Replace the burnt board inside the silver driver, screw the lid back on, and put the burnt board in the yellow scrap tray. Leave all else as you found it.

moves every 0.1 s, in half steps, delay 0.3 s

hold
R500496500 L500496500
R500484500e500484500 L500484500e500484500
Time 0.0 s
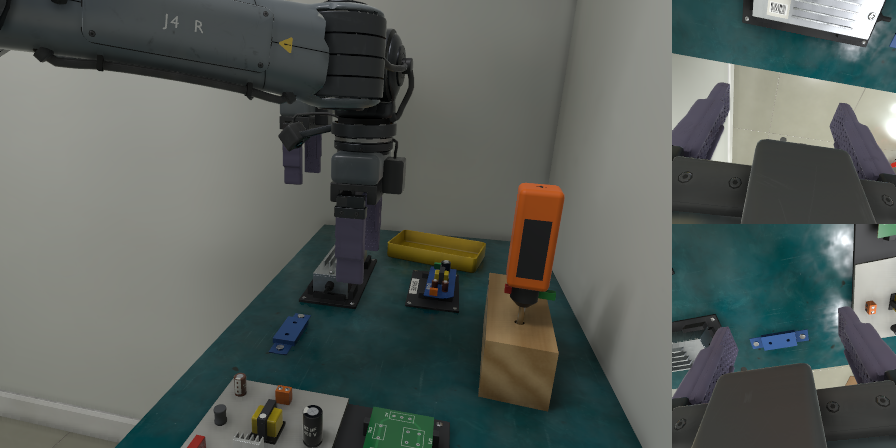C517 R508550376500600500476500403094e436484331 L486538444500600500476500403094e397482446

R500476500e502474498 L500476500e500474498
R500480500e502476498 L500482500e500478498
R500494498e500492500 Le500492500
hold
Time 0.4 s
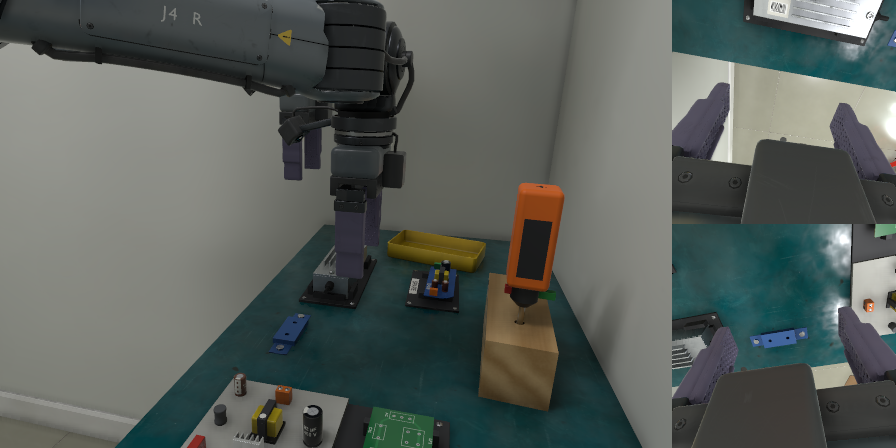C517 R508546376500600500476500403094e436481331 L486535444500600500476500403094e397479446

hold
L500498500
hold
hold
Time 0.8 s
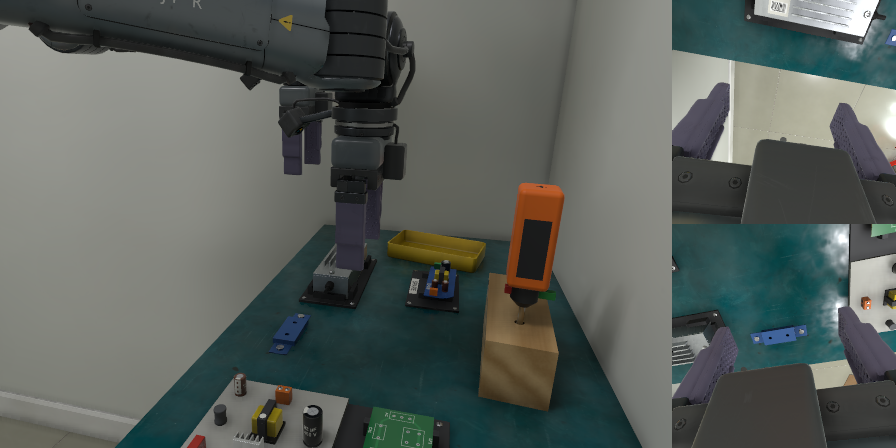C517 R508546376500600500476500403094e436480331 L486534444500600500476500403094e397478446

L502500500500502500500
L504502502502504500500
L508506503504508500500e502500504
L512508505506512498500e502500502
R500500500 L514510503506514496500e502500506
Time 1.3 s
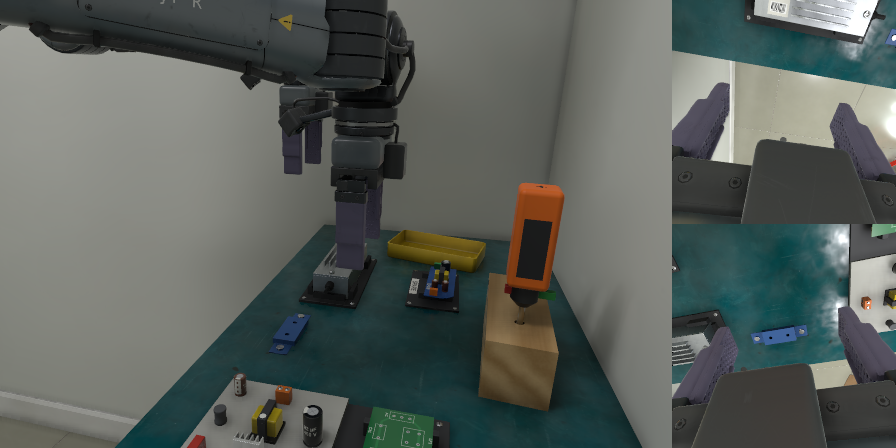C517 R508545376500600500476500403094e436480331 L487534444500600501474501403094e397478447

L514512505508516497500e505502510
L516514503508520497500e507502510
L516516501506522496500e507502510
L512518497506524496500e507502512
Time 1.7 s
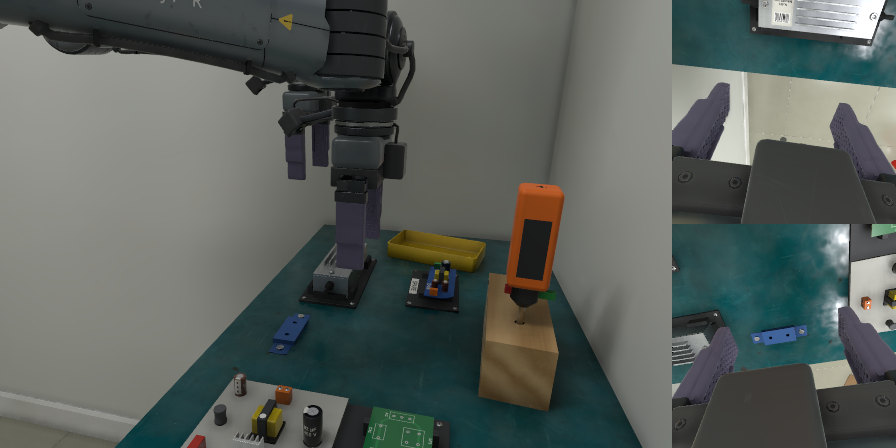C517 R508546376500600500476500403094e436480331 L490537445502600506464506407094e398478449

L508520493504526498500e507502514
L503522492502528498500e507502512
L497524490500528500500e509502511
L491522489498528500500e509500511
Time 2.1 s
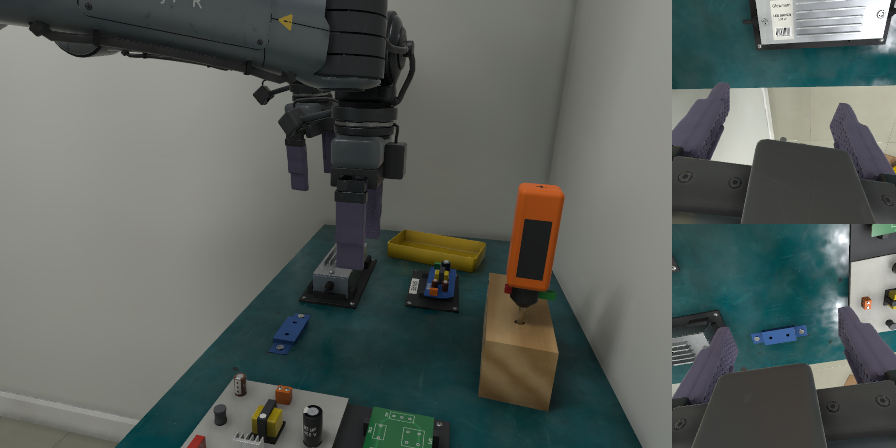C517 R508545376500600500476500403094e436480331 L492541444506599509448511415094e400478452

L485522489496528502500e509500511
L479522492496526504500e509502509
L473520492494522506500e507504508
L471516494494520506500e506502506
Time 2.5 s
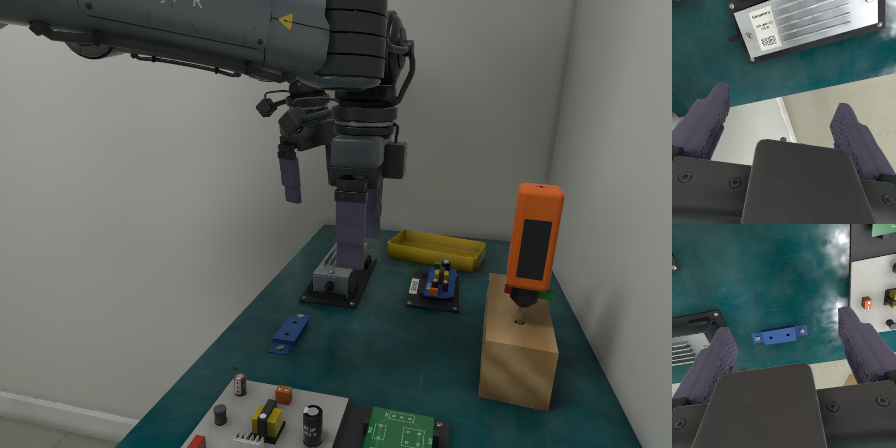C517 R508545376500600500476500403094e436480331 L491546442508599507431511429094e402478456

L472514496494518506500e506502506
L474514498494516506500e506502504
L476510500496514506500e506502500
L480506499498510506500e506502500
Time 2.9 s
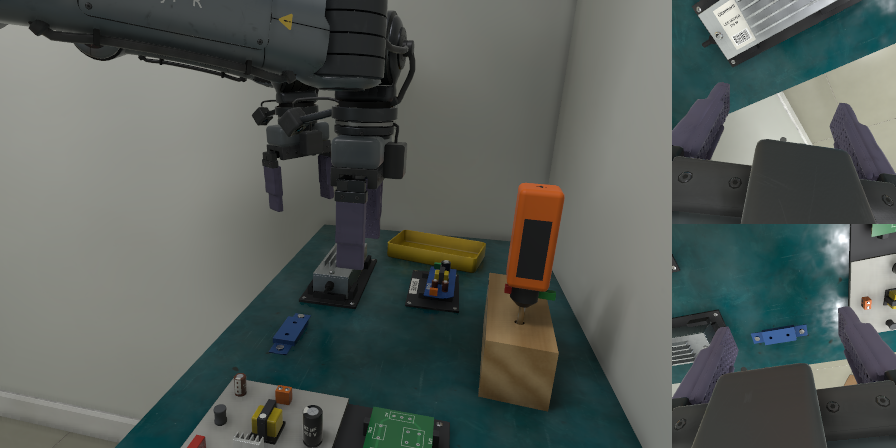C517 R508545376500600500476500403094e436480331 L485550441504600503420505440094e404478459

L486504501498506504500e504500500
Le502500498
L498502500
hold
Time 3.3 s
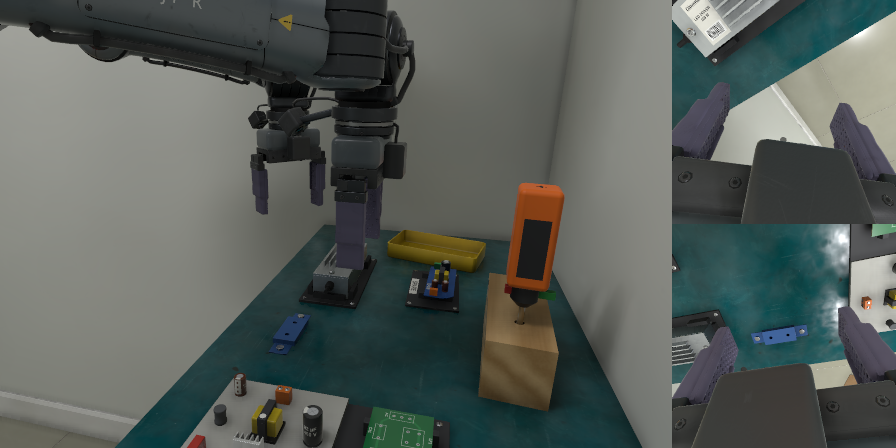C517 R508545376500600500476500403094e436480331 L480551441501600500415501447094e405479460

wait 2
R500500498
R499500490500504500500
R496502478500510500500e477508494
R491502465500516500500e463514489
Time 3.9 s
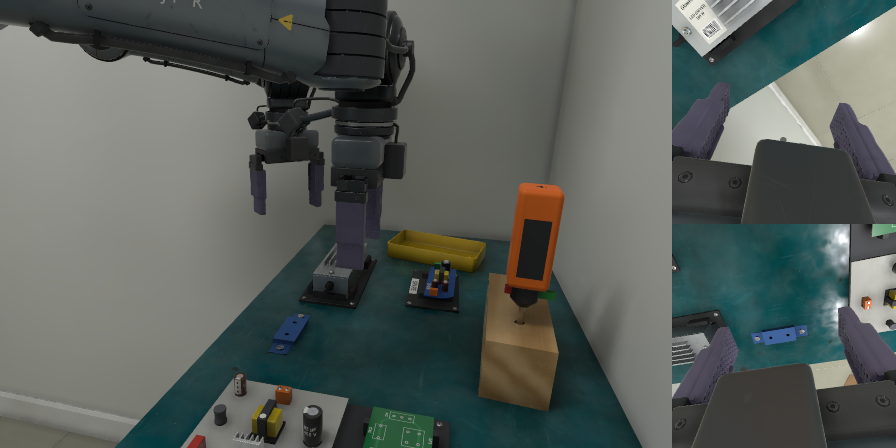C517 R508545376500600500476500403094e436480331 L480551441500600500415500447094e405479460

R486502451500520500500e453518483 L498500500
R481502433500524500500e442520480
R472500416500528500500e430518477
R461496403498532502500e422516474
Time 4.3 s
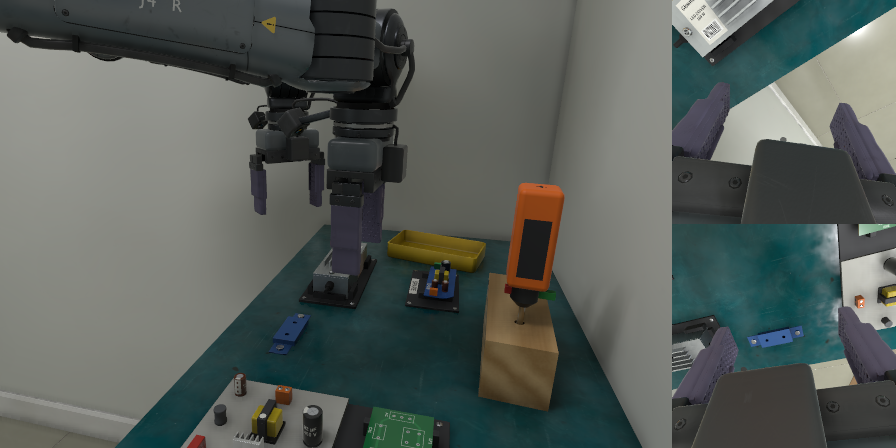C517 R506546370500600500467500406094e429483329 L480551441500600500415500447094e405478460

R446492390496536502500e414512472
R433486383496536502500e408508471
R421478378496536504500e403502469
R411470382498534504500e403494469
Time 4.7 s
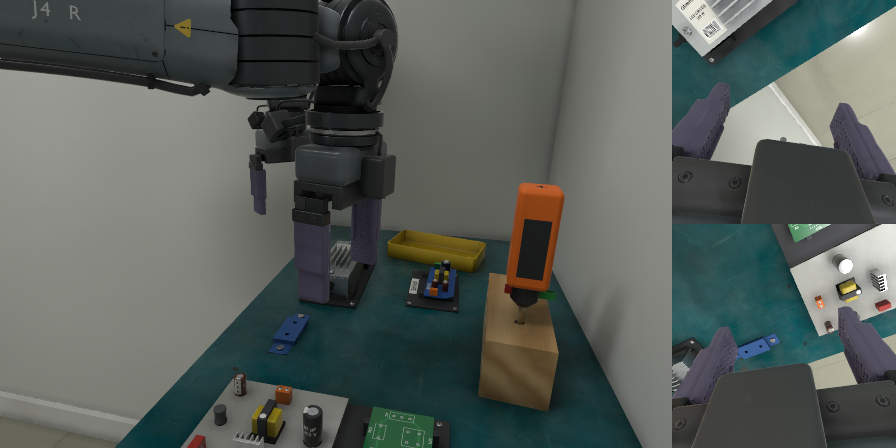C517 R499545350499600500446499416094e411486323 L480551441500600500415500447094e404478460

R408462389498532502500e405488469
R406454399498530502500e411482466
R409448410498526500500e417478468
R418448426498522498500e426476469
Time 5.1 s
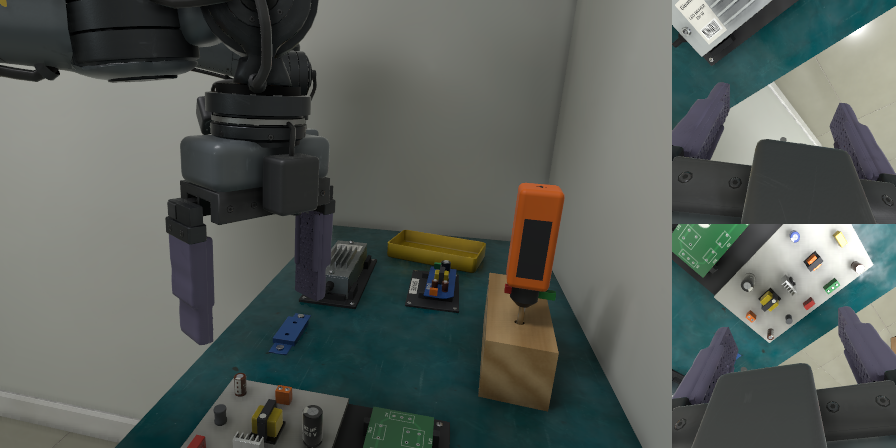C517 R481539323496600499426497433094e390485318 L480551441500600500415500447094e404478460

R427450441500518498500e436474471
R438454454500514498500e448476474
R453460467500510498500e458478479
R466470478500506498500e471484482
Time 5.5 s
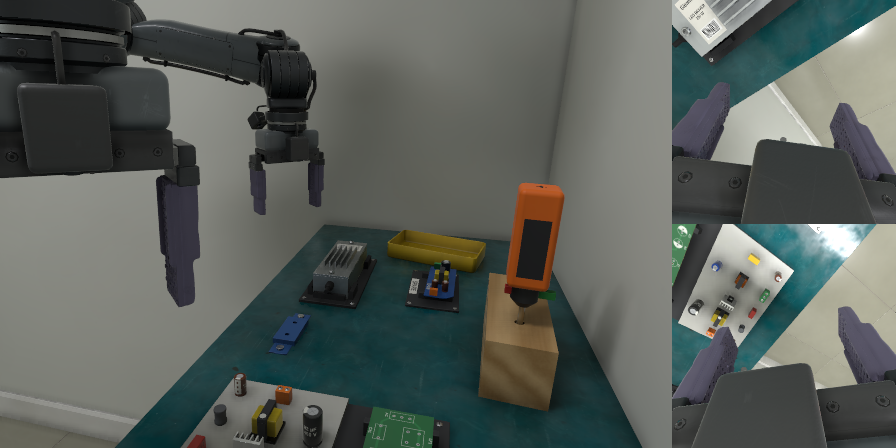C517 R461528305497600499414498449094e373480312 L480551441500600500415500447094e404478460

R479482488500504498500e481490487
R492492495e491496493
Re500498496
hold
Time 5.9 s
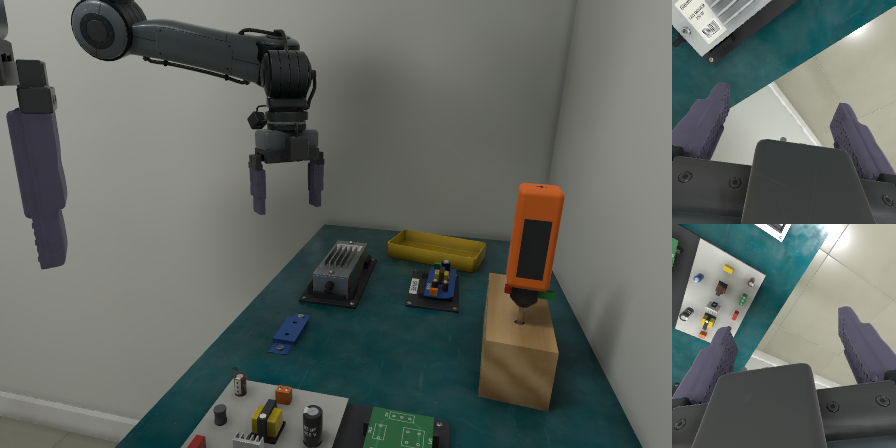C517 R452520298500600500411500455094e365476309 L480551441500600500415500447094e404479460

hold
hold
B502500503
B506501511
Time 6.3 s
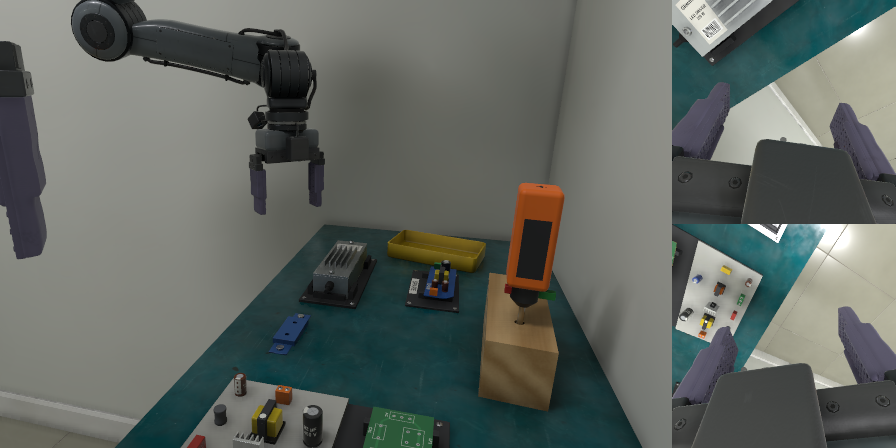C517 R451519298500600500411500455094e365476309 L480551441500600500415500447094e404478460

B511502523
B517503534
B522503544
B527504553
B531506560
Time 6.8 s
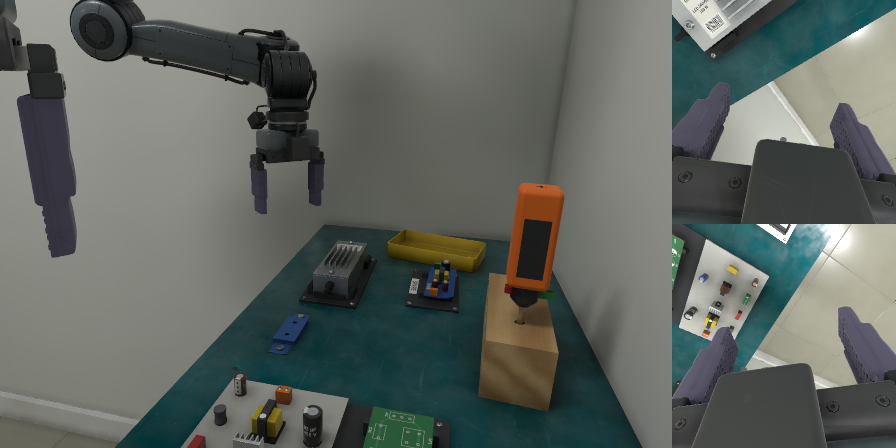C517 R459519300500600500413500451094e375476306 L480551444500600500418500443094e404478459

B534507566
B536507571
B537507575
B537507576
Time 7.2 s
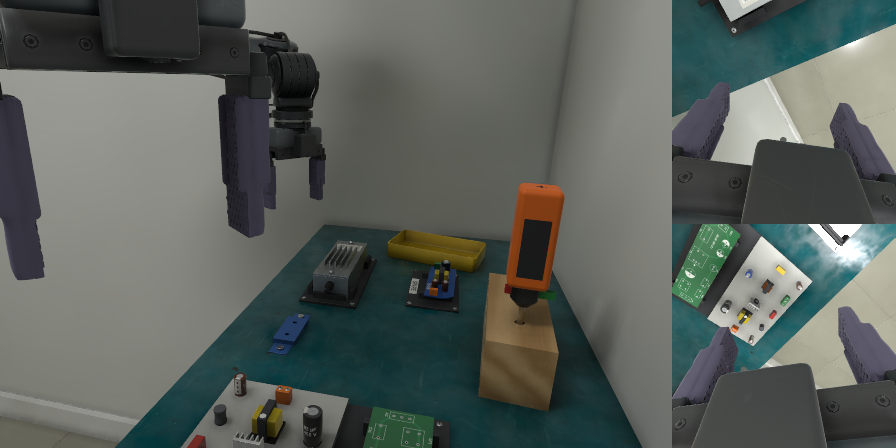C517 R485519309500600500423500437094e403476300 L482551455500600500429500430094e404478456

B538507576
B537507574
B535507570
B532507565
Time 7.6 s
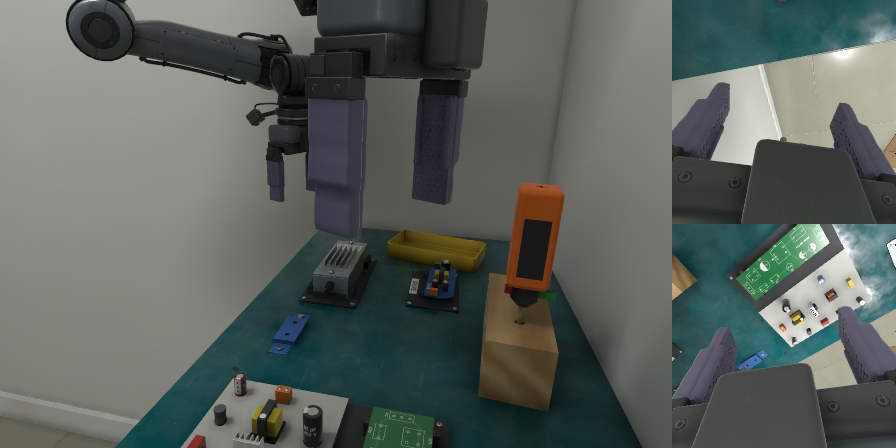C517 R517519328500600500439500421094e440476300 L480551469500600500447500415094e404478453

B529506558
B525504550
B521503541
B516502531
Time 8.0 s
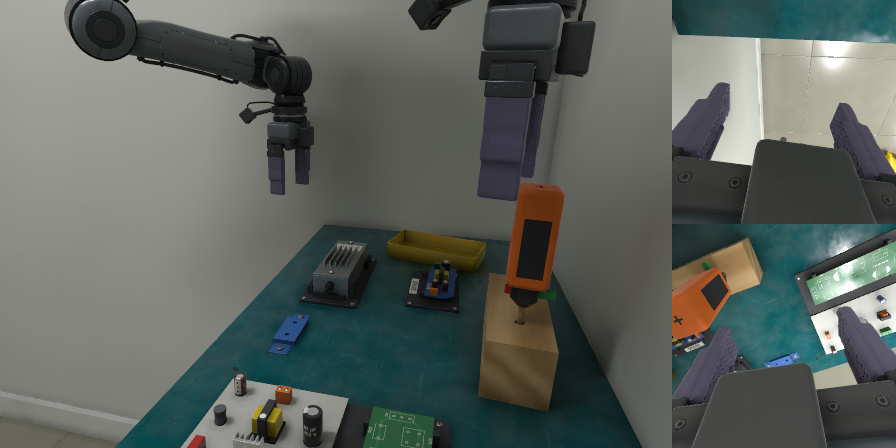C517 R542519352500600500458500409094e471476308 L476551482500600500466500406094e405478450

B510502520
B504501509
hold
hold
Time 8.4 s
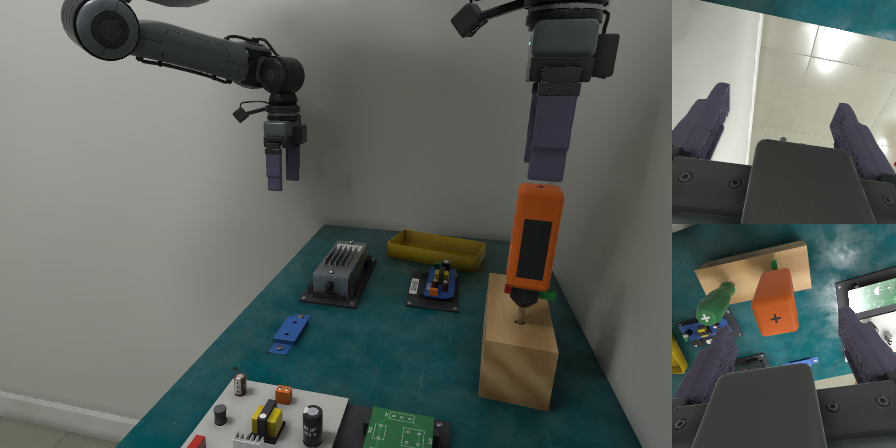C517 R553519367500600500468500405094e485476314 L473551489500600500478500403094e405478448

hold
hold
hold
R500512496
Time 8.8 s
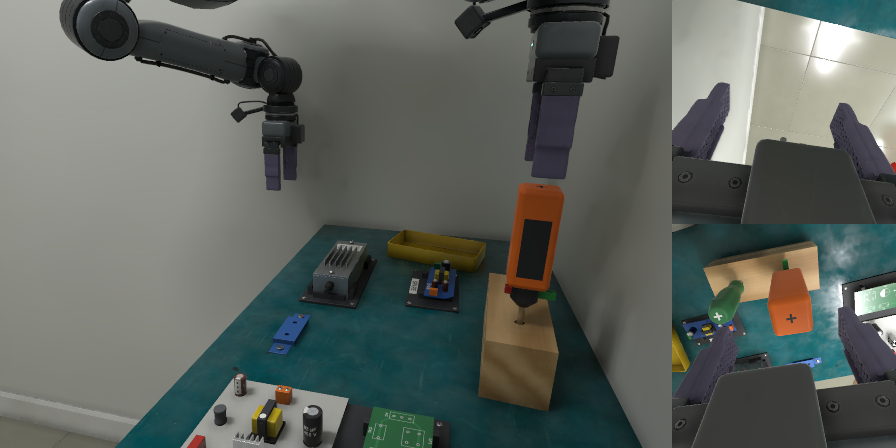C517 R553519368500600500469500405094e486476314 L472551489500600500478500402094e405478448

R497528492
R497550490
R499566492
R498572498
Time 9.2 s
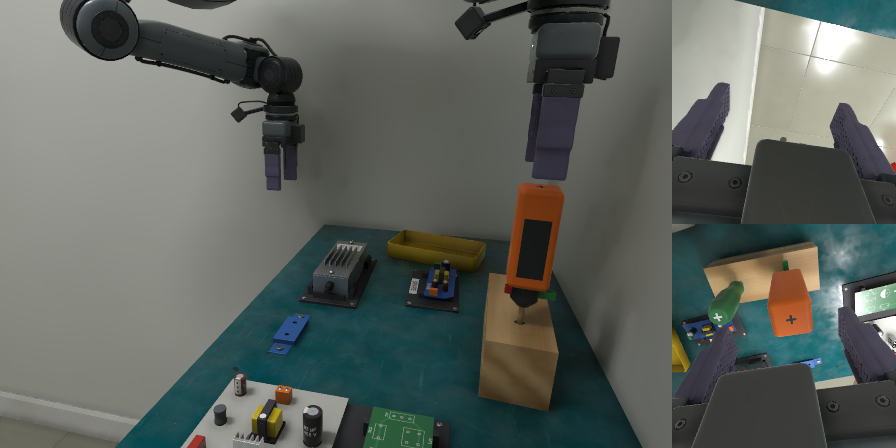C517 R554521367500600500469500405094e483476316 L472551489500600500478500402094e405478448

R500570500
R502552500
R500532500
R500514498
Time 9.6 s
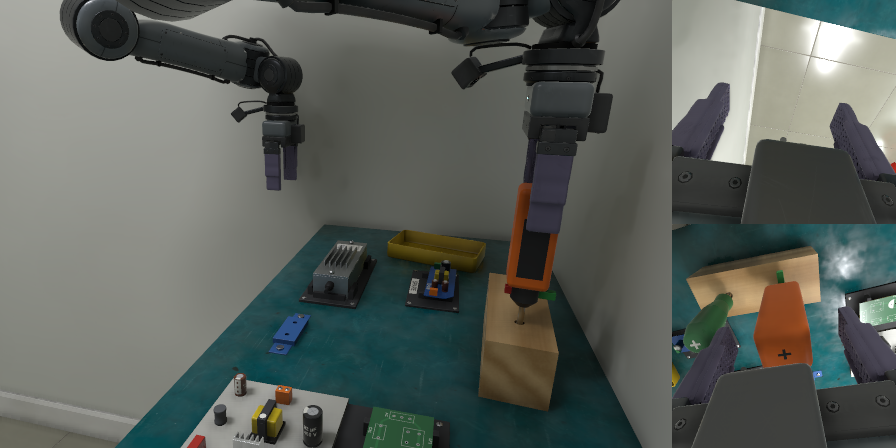C517 R553536366500600500469500405094e475478328 L472551489500600500478500402094e405478448

hold
hold
R500500500500500500460
R498500500500500500460
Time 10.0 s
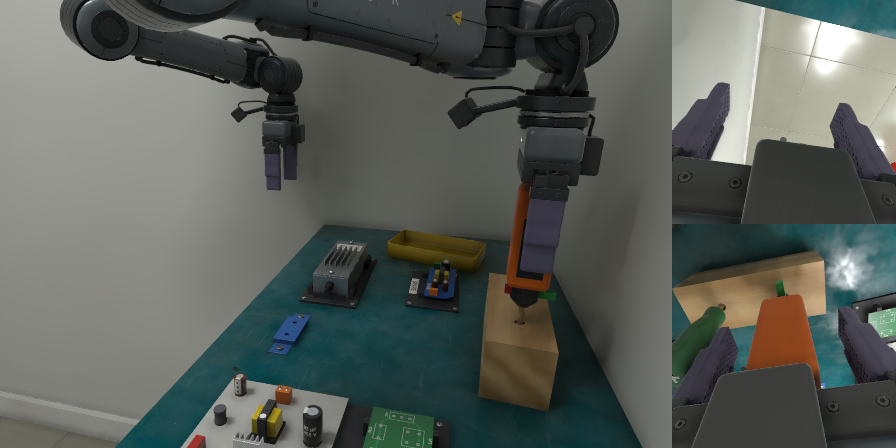C517 R553542366500600500469500405094e474478332 L472551489500600500478500402094e405478448

R500500500500500500460
R500500500
hold
R500500502500500500460
R500500500500500500460
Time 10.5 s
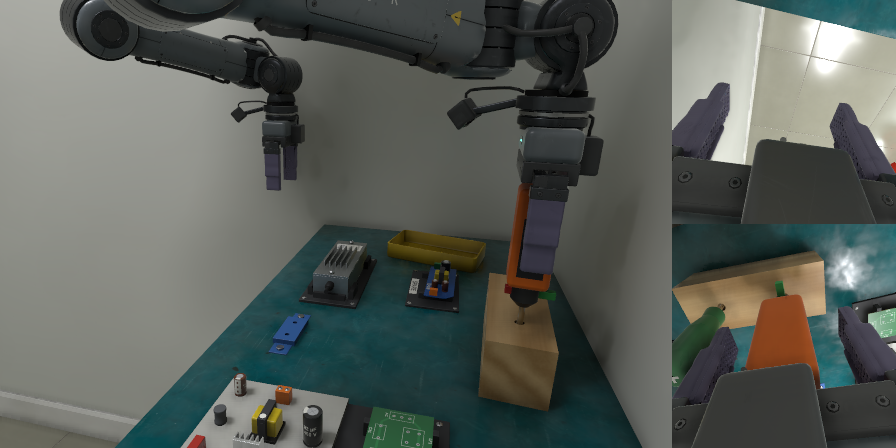C517 R553542366500600500469500405082e473478332 L472551489500600500478500402094e405478448

R500500500500500500460
R500500500500500500490
R500500500500500500490
R500500500500500500490
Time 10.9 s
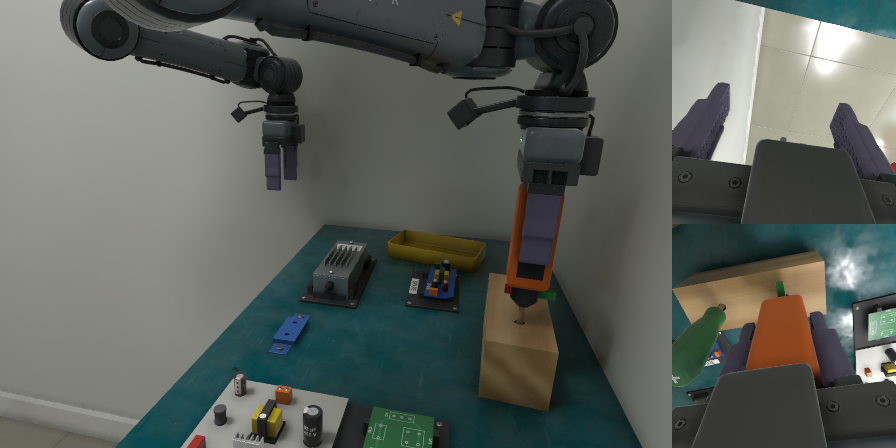C517 R553542366500600500469500405046e474478332 L472551489500600500478500402094e405478448

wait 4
R500486500
R500468500
R502444500
R500426500
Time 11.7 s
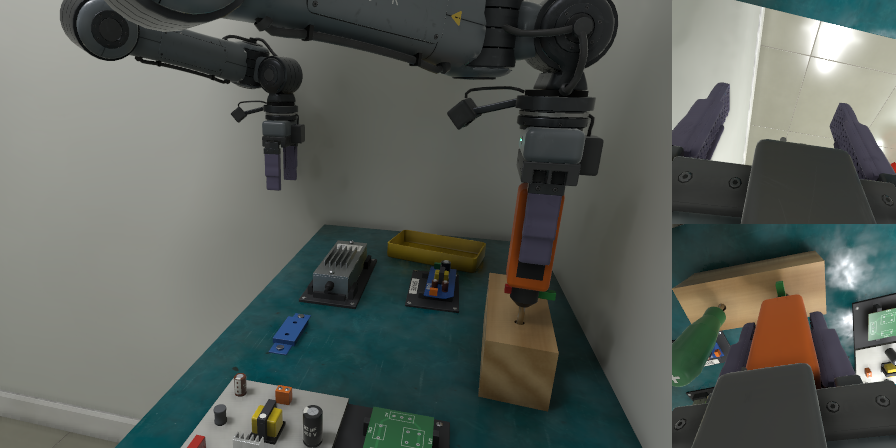C517 R553541366500600500469500405046e474478331 L472551489500600500478500402094e405478448

R498418504
R495418512
R483422535500496500500
R470432560500494500500
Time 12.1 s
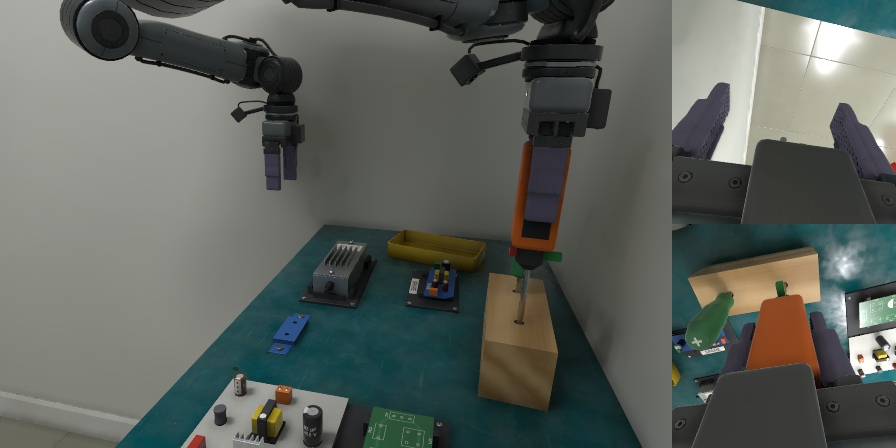C517 R553526367500600500469500405046e481476318 L472551489500600500478500402094e406478448

R460460579502494500500
R453488592502492502500
R449508598502492502500
R451518598502492500500
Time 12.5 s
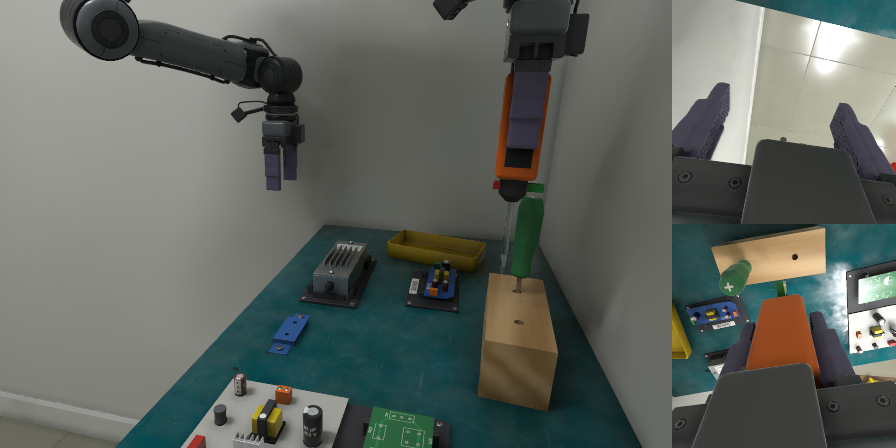C517 R547513378501600500473500404046e494475309 L472551489500600500478500402094e405478448

R449520596502492500500
R449520598502492500500
R451520600502492500500
R451520600502492502500
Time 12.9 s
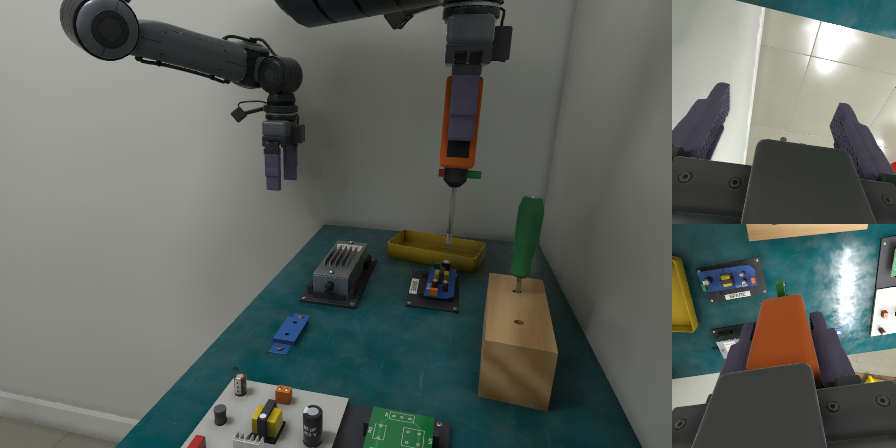C517 R535516399501600499479500402046e505480317 L472551489500600500478500402094e405478448

R449520598502492502500
R449520598502492500500
R451520600502492500500
R451520600502490500500
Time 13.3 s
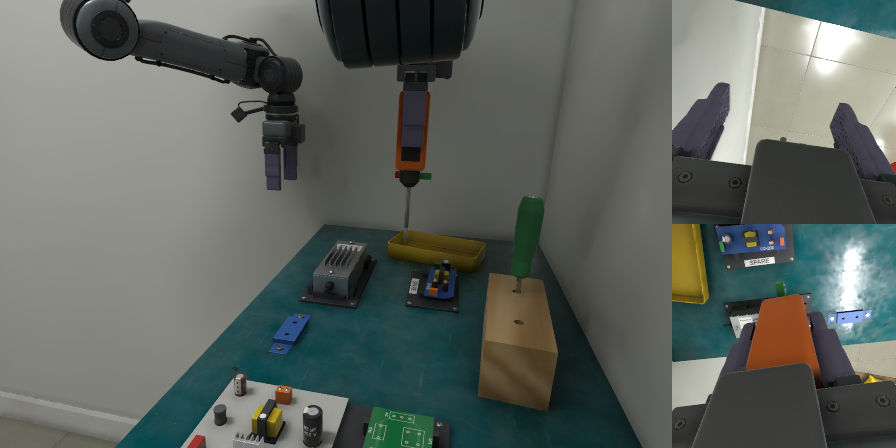C517 R524521420500600500484500401046e510484333 L472551489500600500478500402094e405478448

R451518594502492502500
R456516583502494502500
R469510562502494500500
R481504542
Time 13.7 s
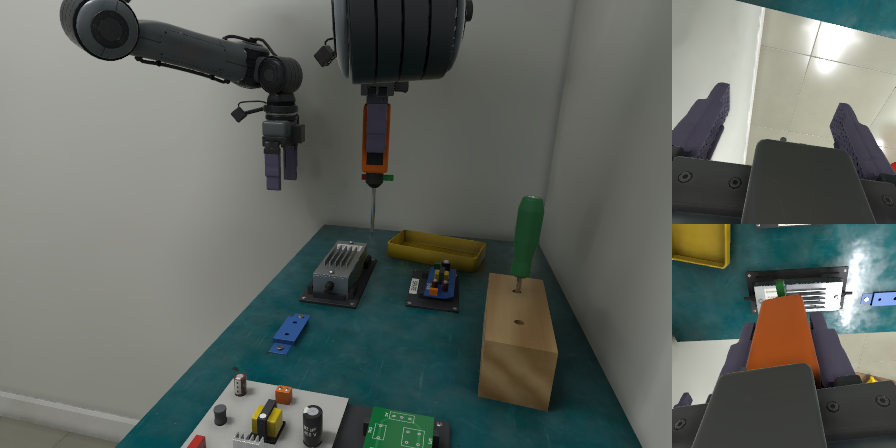C517 R514526441501600500490500400046e511486352 L472551489500600500478500402094e405478448

R491500519500498500500
R496498506
hold
hold
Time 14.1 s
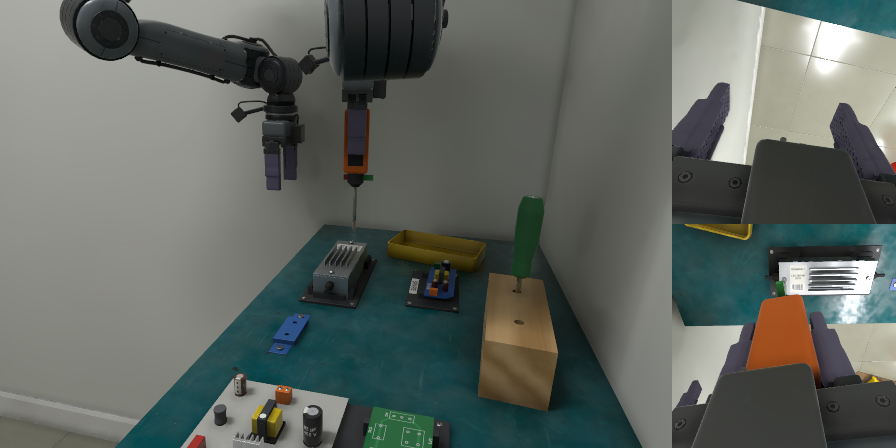C517 R509528450501600500493500400046e510486361 L472551489500600500478500402094e405478448

R500506498
R498512496
R498514496
R500510498
R500506500
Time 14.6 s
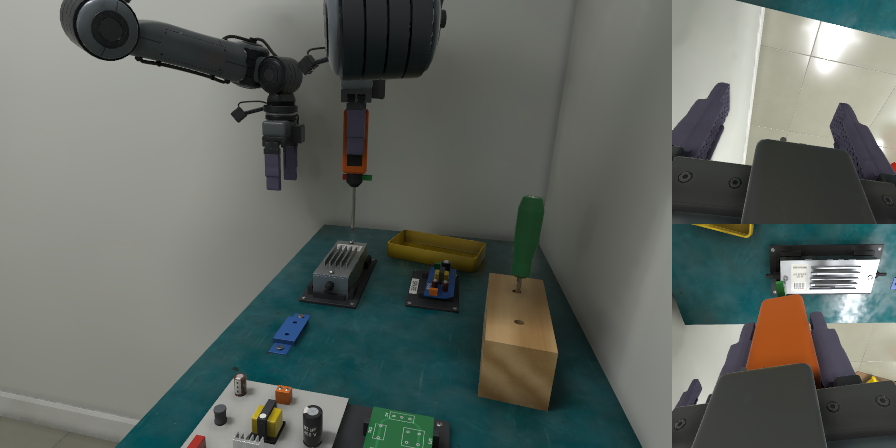C517 R509529450501600500493500400046e509486360 L472551489500600500478500402094e405478448

hold
hold
hold
R502500500
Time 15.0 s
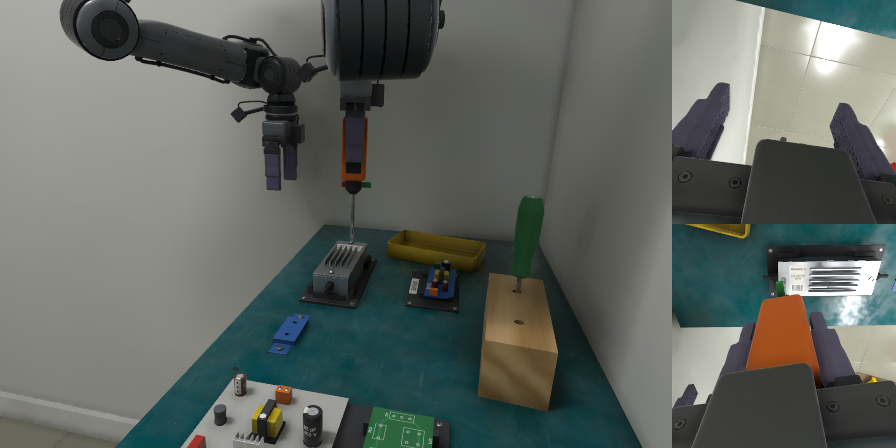C517 R508531450501600500493500400046e509486360 L472551489500600500478500402094e405478448

R502506502
R500510500
R500506500
R500508500
R502510500
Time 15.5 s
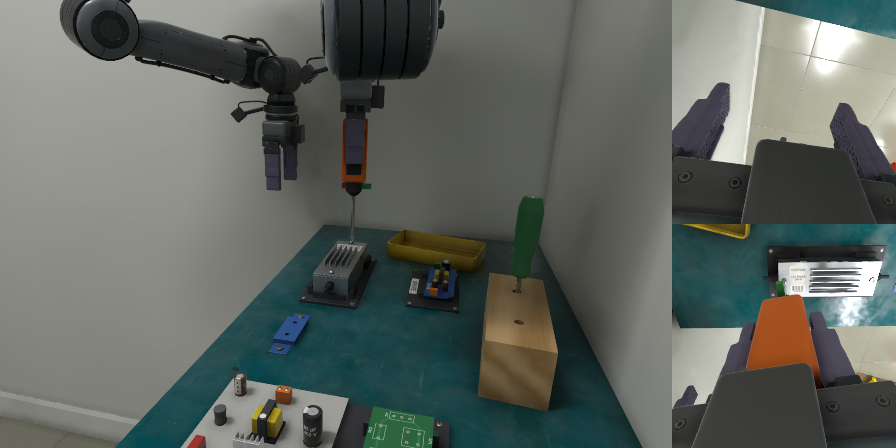C517 R508532450501600500493500400046e508486360 L472551489500600500478500402094e405478448

R500512500
hold
R500514498
hold
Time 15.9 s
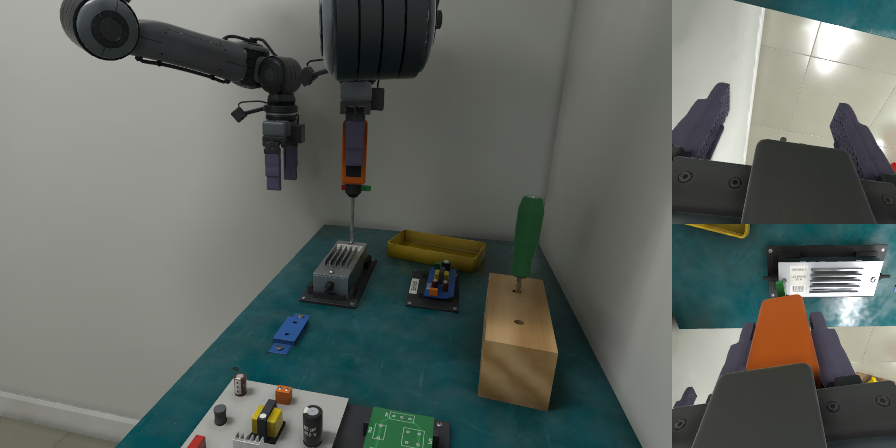C517 R508532450500600500493500400046e508486360 L472551489500600500478500402094e405478449

hold
hold
hold
hold
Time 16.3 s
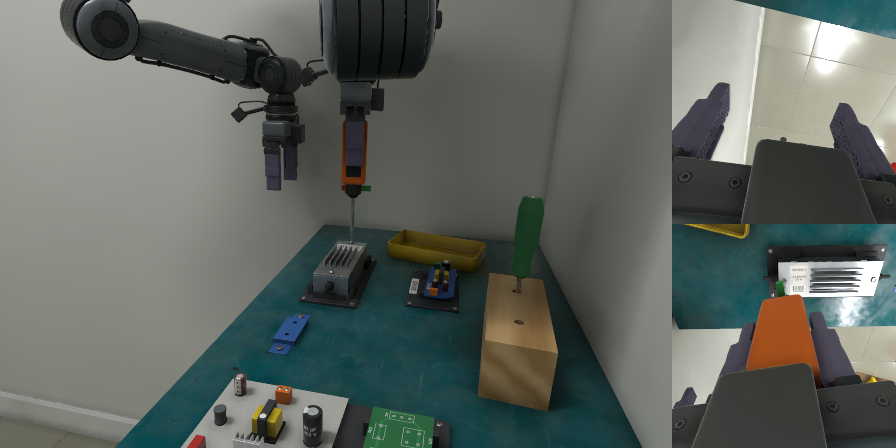C517 R508533450500600499493499400046e508486360 L472551489500600500478500402094e405478448

hold
hold
hold
hold
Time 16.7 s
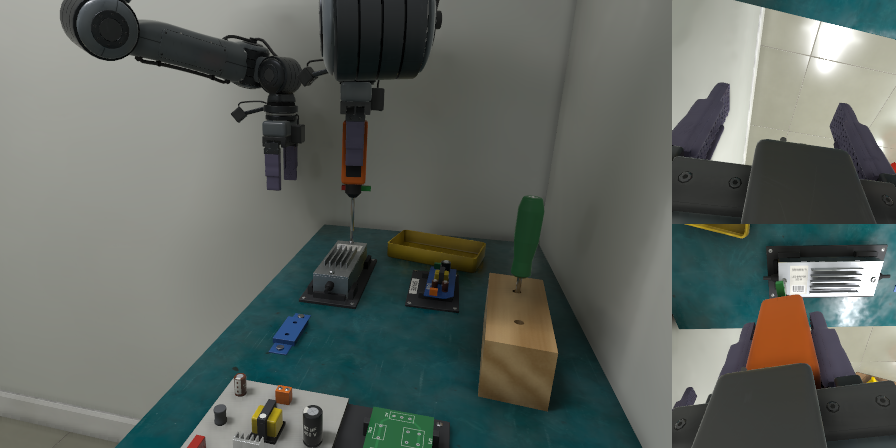C517 R508532450500600499493499400046e508486360 L472551489500600500478500402094e405478448

hold
hold
R502514498
hold
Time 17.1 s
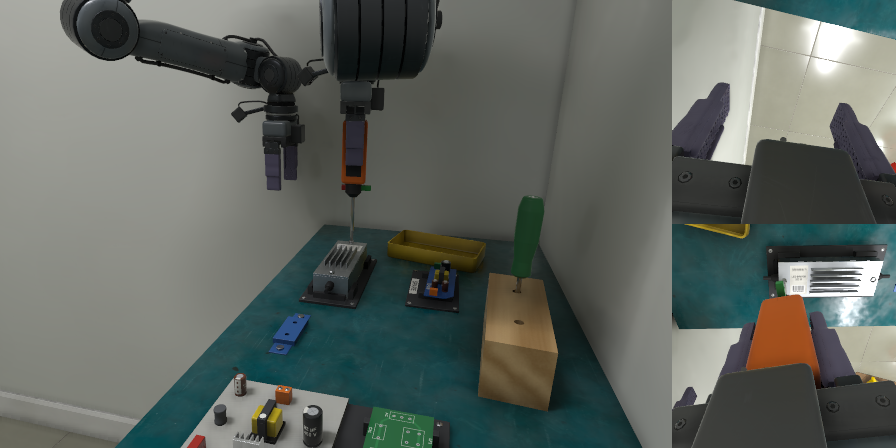C517 R508532450500600499493499400046e508486360 L472551489500600500478500402094e405478448

R500514498
hold
R500514498
hold
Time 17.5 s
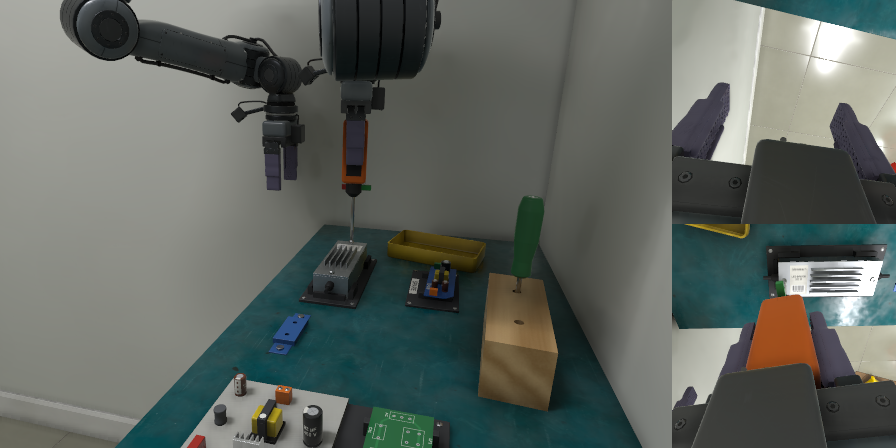C517 R508532450500600499493499400046e508486361 L472551489500600500478500402094e405478448

R500512498
hold
hold
hold
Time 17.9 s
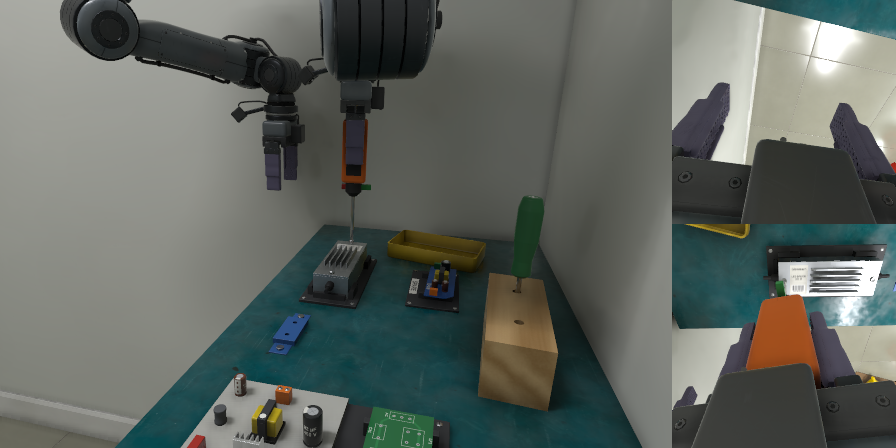C517 R508532450500600499493499400046e508486361 L472551489500600500478500402094e405478448

R500514498
hold
hold
hold
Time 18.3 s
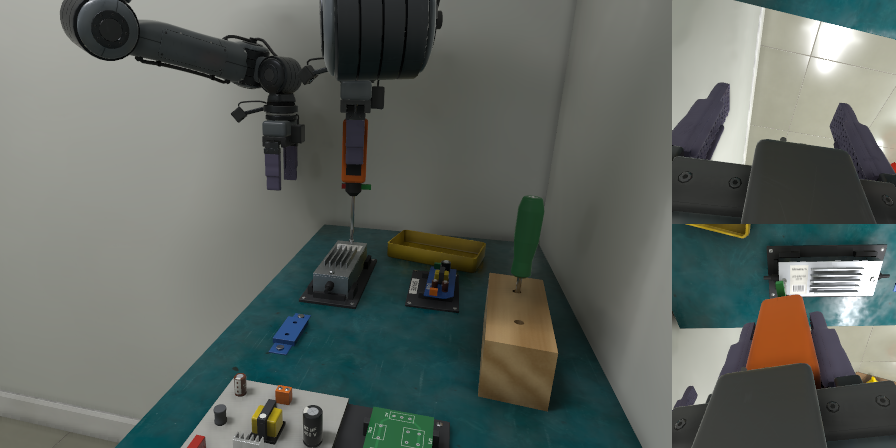C517 R508532450500600500493500400046e508486360 L472551489500600500478500402094e405478448

hold
hold
hold
R500510494
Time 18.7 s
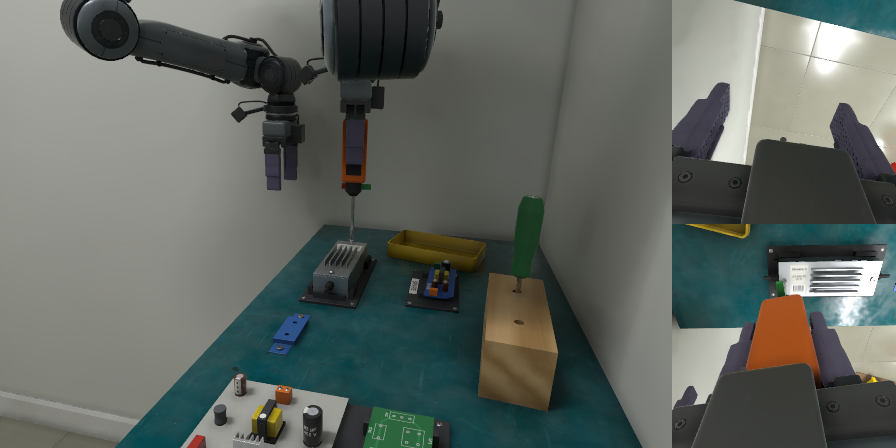C517 R508532450500600500493500400046e508486361 L472551489500600500478500402094e405478448

R499504492
R499502492
R500498496
R500494498
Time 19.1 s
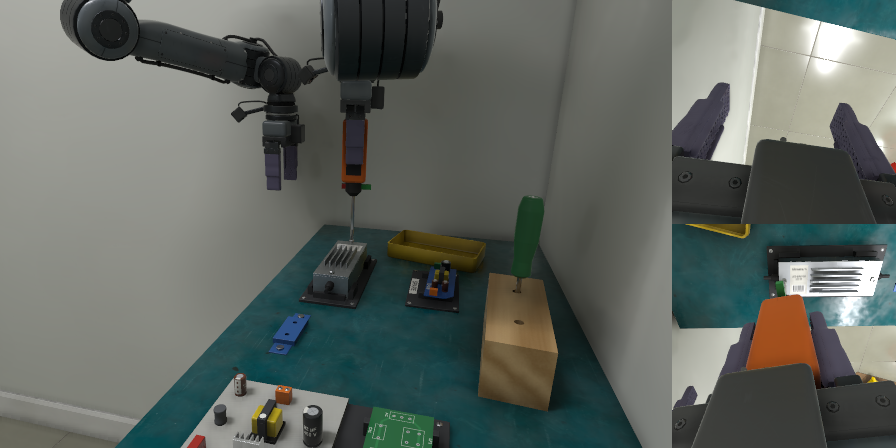C517 R508532450501600500493500400046e509486359 L472551489500600500478500402094e405479448

R502490498
R502480498
R500472494
R490476467
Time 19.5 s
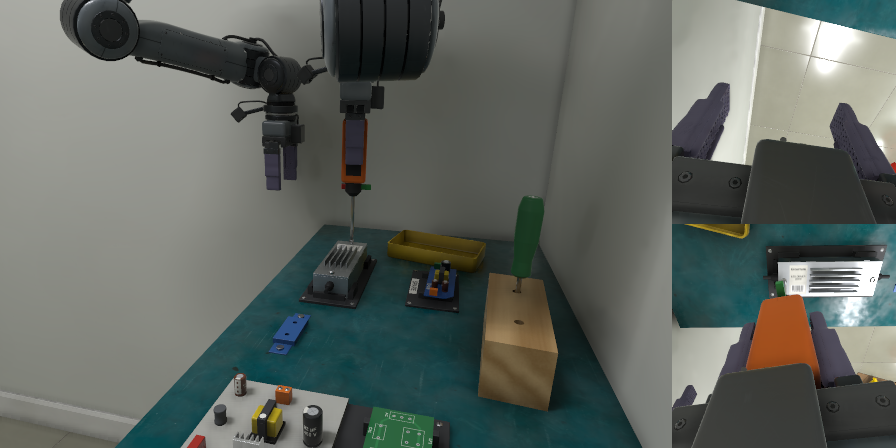C517 R508531449501600501493501400046e509486359 L472551489500600500478500402094e406479448

R483488433
R477498405
R475500400
R475498404
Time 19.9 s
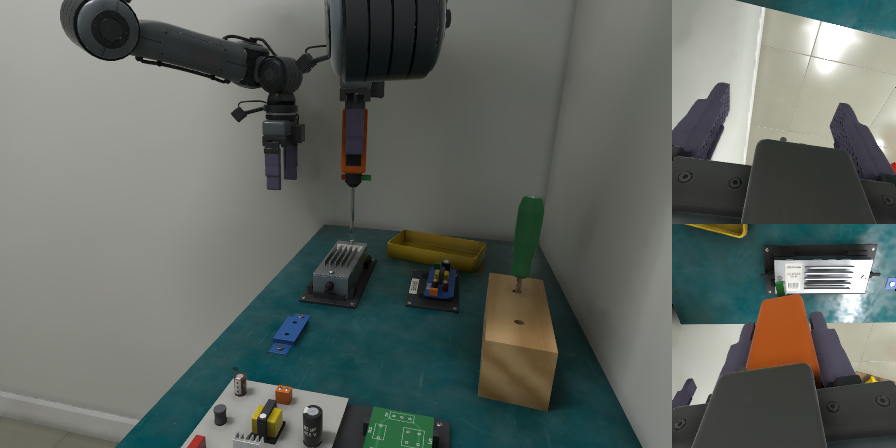C517 R507527444501600500493500400046e511486352 L472551489500600500478500402094e406479448

R480500413
R485506437
R491508463
R495504484
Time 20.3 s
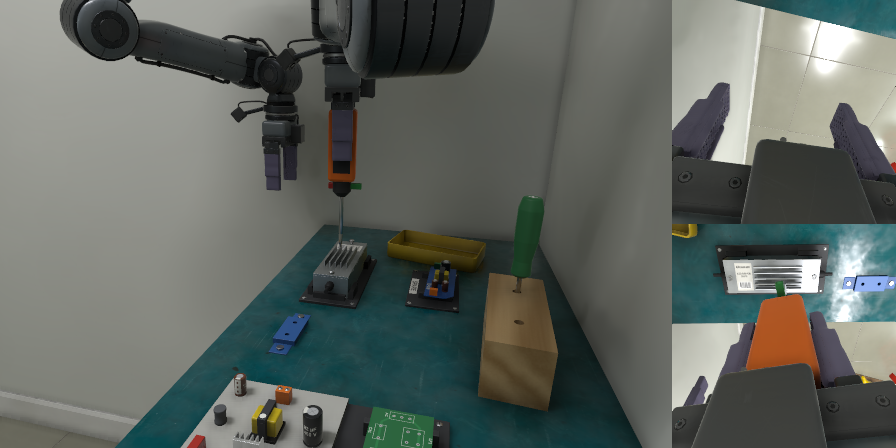C517 R501526422501600500493501400046e514484332 L472551489500600500478500402094e406479448

hold
hold
R500506500
R500512500
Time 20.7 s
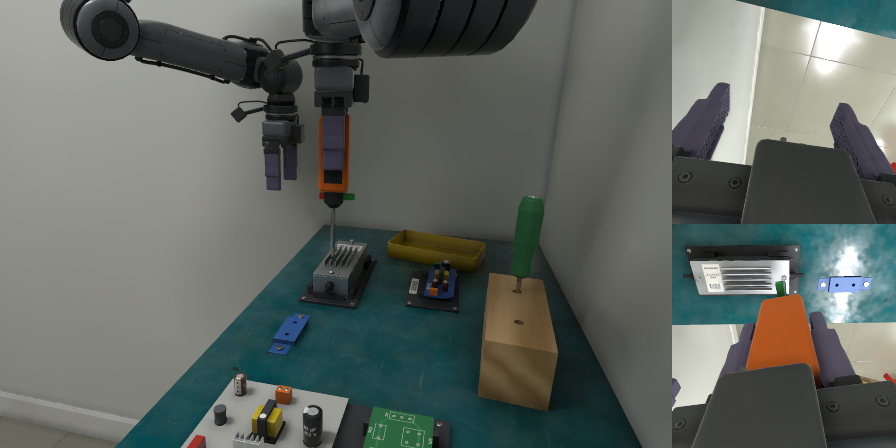C517 R500528415501600500493500400046e515482327 L472551489500600500478500402094e405478448

R500512500
R500510500
R500506500
hold
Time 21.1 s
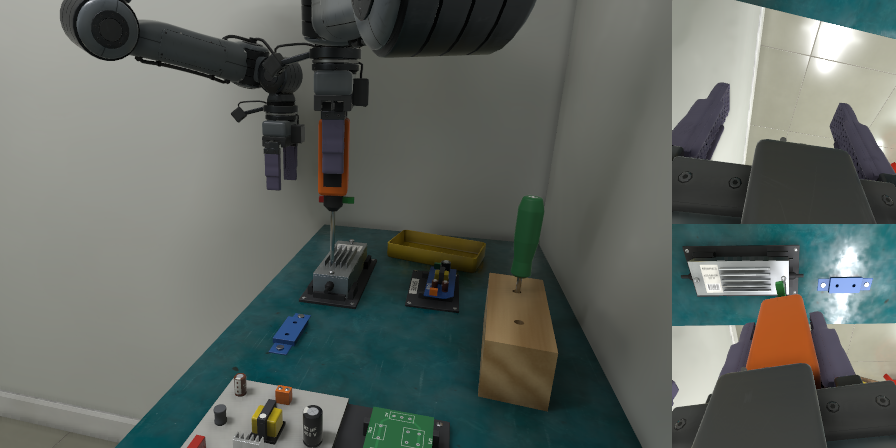C517 R500530415501600500493500400046e515482326 L472551489500600500478500402094e405478448

hold
hold
R500504500
R502508500
R502508500
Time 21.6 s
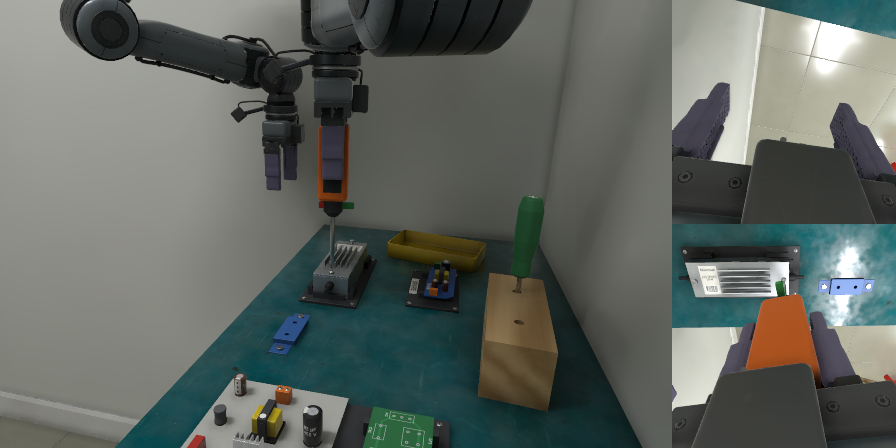C517 R500531415501600500493500400046e515482326 L472551489500600500478500402094e405478448

R500506500
R500508500
R500510500
R500512500
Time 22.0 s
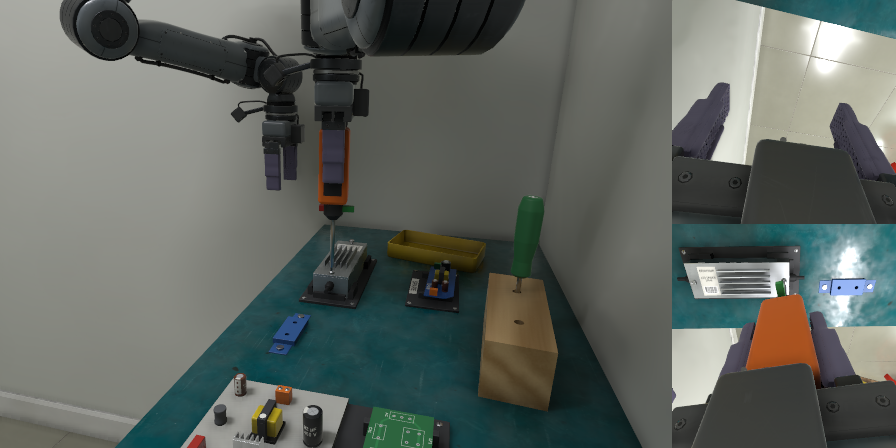C517 R500532415500600500493500400046e514482326 L472551489500600500478500402094e405478448

hold
hold
hold
hold
